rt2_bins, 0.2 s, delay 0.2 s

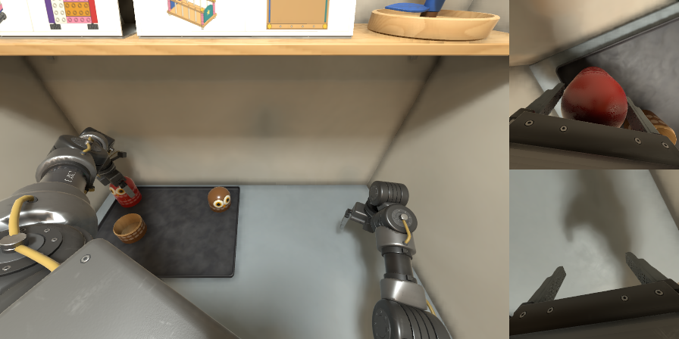R 613 -117 102, 0 0 -100, 0 -100 0, 110. L 356 820 82, 9 -2 -100, -10 -100 1, 104. Base. Head 29 43. Camera 124 40 737, 64 35 -68, 48 -88 0

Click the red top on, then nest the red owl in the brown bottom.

0 128 128 128 128 128 128 0 128 128 128 128 129 128 14 128 128 128 128 128
